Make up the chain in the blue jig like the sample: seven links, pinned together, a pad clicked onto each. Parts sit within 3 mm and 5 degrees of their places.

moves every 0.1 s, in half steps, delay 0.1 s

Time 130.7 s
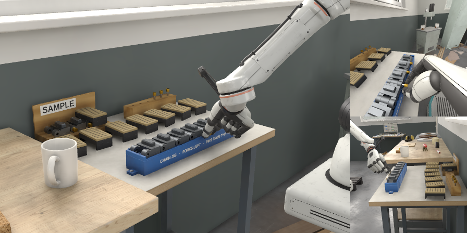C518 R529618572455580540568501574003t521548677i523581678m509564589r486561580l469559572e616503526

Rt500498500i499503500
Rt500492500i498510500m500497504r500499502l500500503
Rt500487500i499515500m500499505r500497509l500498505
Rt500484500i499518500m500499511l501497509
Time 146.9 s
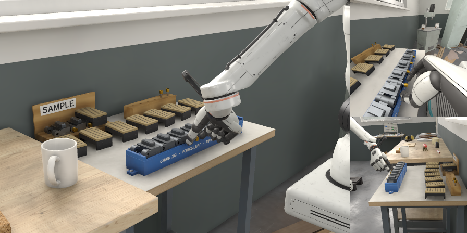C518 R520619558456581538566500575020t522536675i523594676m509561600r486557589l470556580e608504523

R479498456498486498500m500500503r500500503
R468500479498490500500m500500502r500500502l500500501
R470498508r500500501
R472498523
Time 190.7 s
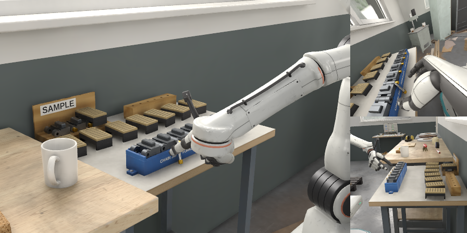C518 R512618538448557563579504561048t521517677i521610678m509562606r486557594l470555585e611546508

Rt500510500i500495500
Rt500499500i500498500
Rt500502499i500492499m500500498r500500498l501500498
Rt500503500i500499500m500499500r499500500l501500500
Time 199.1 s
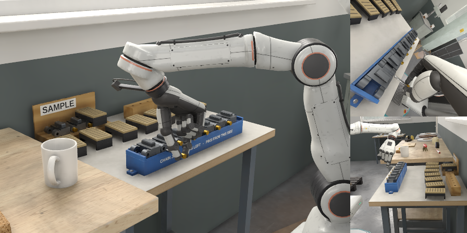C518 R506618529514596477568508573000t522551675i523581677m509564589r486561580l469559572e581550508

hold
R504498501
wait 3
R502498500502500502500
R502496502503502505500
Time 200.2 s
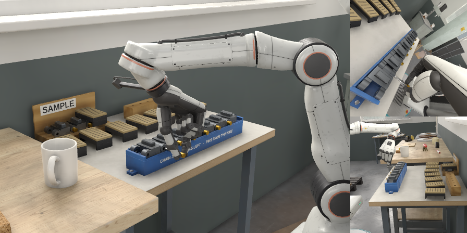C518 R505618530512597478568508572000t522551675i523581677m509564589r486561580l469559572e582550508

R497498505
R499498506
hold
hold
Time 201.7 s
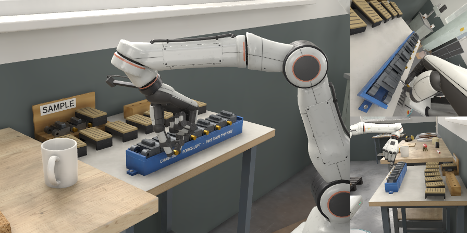C518 R500617534512597479569507572000t523551676i523581677m509564589r485561579l468559572e575552510

R489498512
R492498510
hold
R502498502
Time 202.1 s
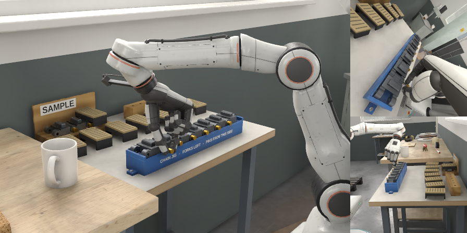C518 R497617536512597479569507572000t523551676i523581677m509564589r485561579l468559572e573553511

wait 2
Rt500504499i500497499
Rt501500500i500499500
Rt500499500i500501500
Rt500498500i500502500
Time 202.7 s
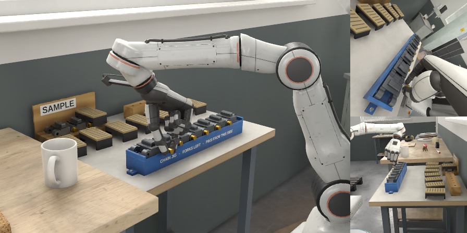C518 R497617536512597479569507572002t523550676i523582677m509564589r485561579l468559572e573553511

Rt500498500i500502500
Rt500497500i500503500
Rt500491500i499509500m500499506r500498505l501498504
Rt499485501i498515501
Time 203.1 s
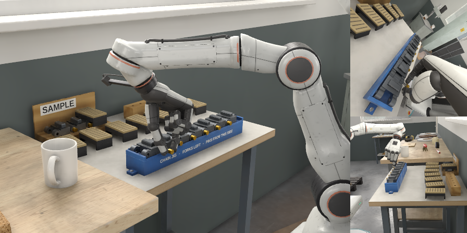C518 R497617536512597479569507572009t522545676i523587677m509563591r485560580l469559573e573553511

Rt499485501i498515501m500499511r500497509l501497508
Ri499510500r500499506l501499505
Rm500501505r500500505l501500504
Rm500500503r500500503l501500502
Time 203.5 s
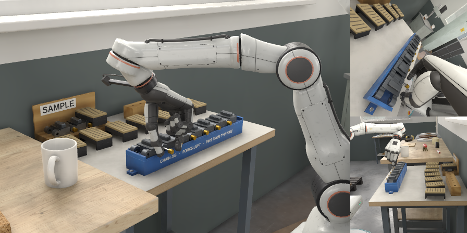C518 R497617536512597479569507572030t521531677i521602678m509562601r486558589l469556581e573553511

Rt500499500m499500503r500500503l501499503
Rr500500503l500500502
R507498497505500505500m500500502r500499502l500500502
R515498489517500514500m500500502r500499502
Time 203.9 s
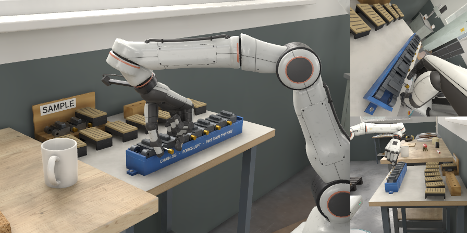C518 R497617537511597479569507572031t521530677i521603678m509562604r486558593l469556583e573553511

R525498481528498523500
R528498474534498530500
R529498472537498535500
R525500469539496537500l501500500
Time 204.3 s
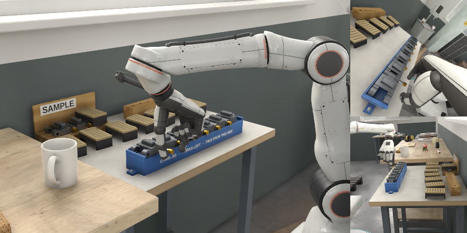C518 R501618533493600501567504574031t521530677i521603678m509562605r486557594l469556584e587548507

R515502469537494537500
R500502465533494536500
R489504467527492535500
R488504471522492530500
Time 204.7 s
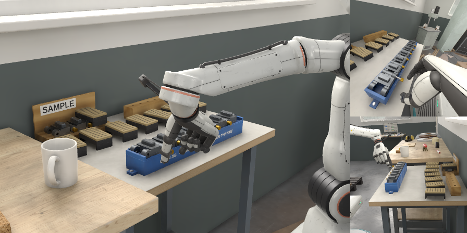C518 R501618527466590527563501578031t521530677i521603678m509562605r486557594l470556584e604546506

R494502480514496520500
R497500493506498510500
hold
hold
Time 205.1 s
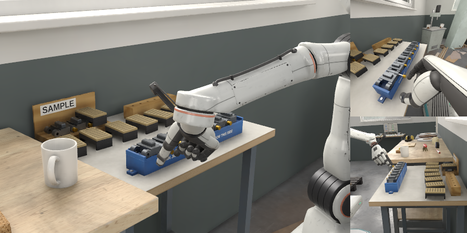C518 R499618524454582534560500580031t521530677i521603678m509562605r486557594l470556584e607546506

hold
R493498511
R483500521498502498500
R476500525
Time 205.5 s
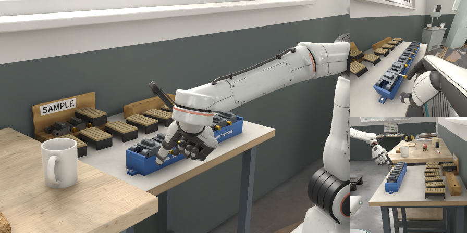C518 R498618526454582534560501580031t521530677i521603678m509562605r486557594l470556584e606546506

R476500523
R476498523
R478498524
R476498523i501500501
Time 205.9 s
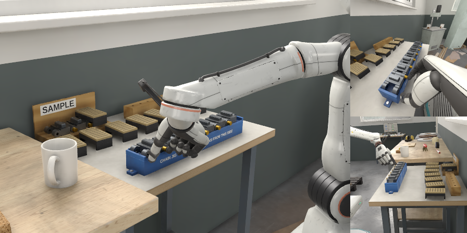C518 R493619530456583534562501579031t521530677i520602677m509562605r486557594l470556584e602546505

R470500526
R470498526
Ri502502502
hold
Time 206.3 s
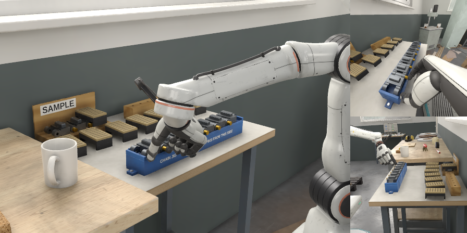C518 R492618530458584535565501576031t521530677i520602677m509562605r486557594l470556584e598546504

Ri503502502
hold
R471500528
R469500530
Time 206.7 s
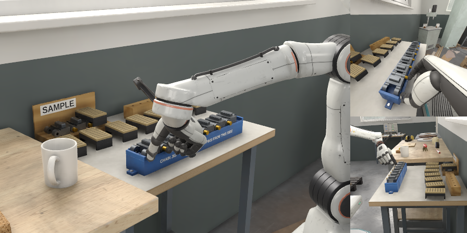C518 R492618531459584535566501575031t521530677i520602678m509562605r486557594l470556584e598546504

Ri504502502
hold
hold
R484500517i505503502
R500500502i506503502
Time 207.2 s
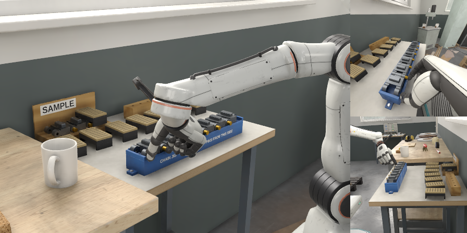C518 R492618531459584535566501575031t521530677i520602678m509562605r486557594l470556584e598547504

R514500493
R522498484i505502501
R520482486i502502500
R515464489i498500499
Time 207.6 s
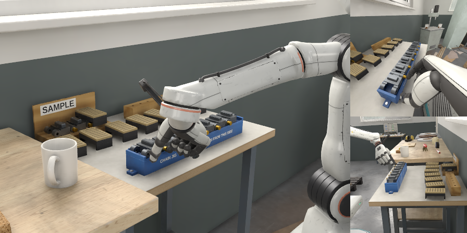C518 R495618528456583535562500578032t521530677i526605680m509562606r486557594l470556584e604546506

R512442492i496499499
R512430492
R509438496i498499499
R502458498
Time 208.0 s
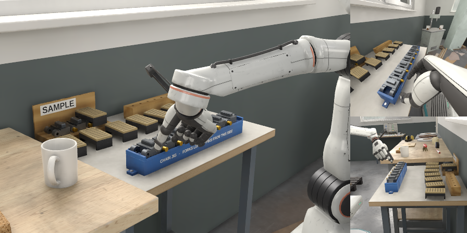C518 R498607526455583534561501579032t521530677i522604679m509562606r486557594l470556584e607546507

R500478500
hold
hold
hold
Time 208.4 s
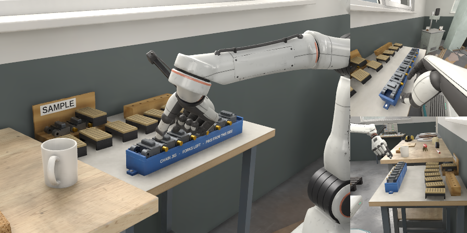C518 R498601525455583533561501579031t521530677i522603678m509562606r486557594l470556584e608546507

hold
hold
R500498502
hold
hold
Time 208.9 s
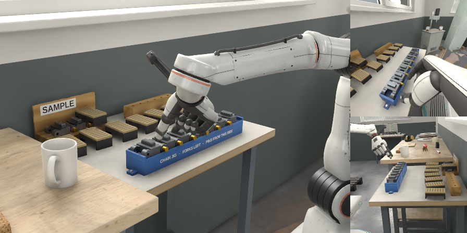C518 R498601526455583534561501579031t521530677i522603678m509562606r486557594l470556584e608546507

hold
R502496500
R502482500e500488500
R502464502e500470500
R502452502e500458500
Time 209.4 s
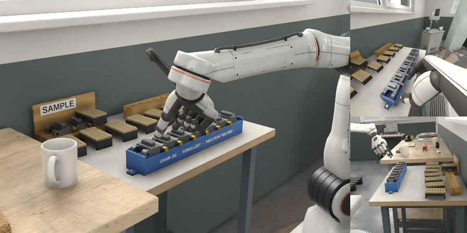C518 R498598525455583534561500580031t521530677i522603678m509562606r486557594l470556584e608545507

R502450502e500456500
R502452500e500458500
R502462500e500460500
R502478500e500466500
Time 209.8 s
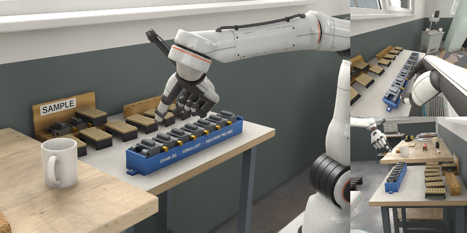C518 R498587525455583534561501579031t521530677i522603678m509562606r486557594l470556584e608534507

R502494502
hold
hold
hold
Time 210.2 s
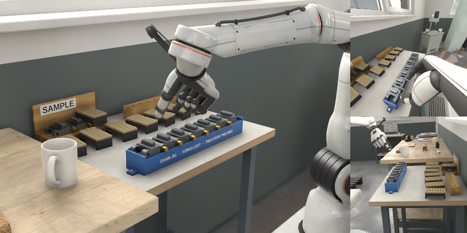C518 R498586526455583534561501579031t521530677i522603678m509562606r486557594l470556584e608532507

hold
Rt500499500i500502501m500500501
Rt500489502i501512503m499501513
Rt500473502i502528502m498520548
Rt501466500i507533499m497551565
Rt500467496i510529496m499581551
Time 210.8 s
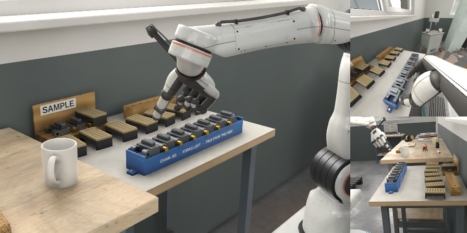C518 R498586526455583534561501579053t521517679i523618681m508564627r486557594l470556584e608532507

Ri509517497m502557521
Ri505508498m503533502
Rm502513500
hold
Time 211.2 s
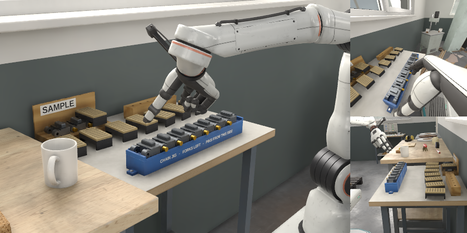C518 R498586526455583534561501579136t521485675i534649677m508641678r486557594l470556584e608532507

hold
R481504512501490496500t500512502i500498499m500491500
R456512525500478490500t500517502i500493499m500488500
R425520541500464482500i500491499m500489500
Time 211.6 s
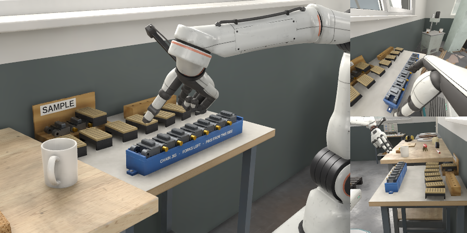C518 R496587526455583533558500581136t521487676i533643679m509646678r486557594l470556584e607532506

R404526552499452477500t500504500i500492500
R391528558499446475500t500502500m500495500
R387528559501442476500i500497500m500495500
R387528559501442476500t500503500i500499500m500499500r500500499
